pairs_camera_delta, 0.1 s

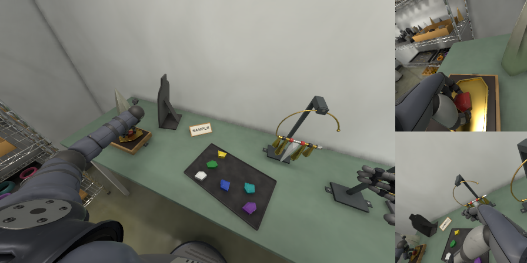R 354 117 256, -83 -14 54, 54 -46 70, 96, tips 15 -12 123, 21 106 124, 4 106 125, -13 107 122, -28 104 102. L -406 9 786, -6 50 87, 98 -12 13, 22, tips 15 -21 124, 15 -72 125, 6 -44 66, -10 -42 59, -21 -40 53. Base. Camera 618, 0 -71 -70

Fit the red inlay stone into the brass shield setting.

R: position x=+0 y=+0 z=+0 thumb thumb_x=+0 thumb_y=+0 thumb_z=+0 | L: position x=+0 y=+0 z=+0 grip=-15 thumb thumb_x=+0 thumb_y=-4 thumb_z=+0 index index_x=+1 index_y=+5 index_z=-1 middle middle_x=+0 middle_y=+0 middle_z=+0 ring ring_x=+0 ring_y=+0 ring_z=+0 little little_x=+1 little_y=+0 little_z=+0
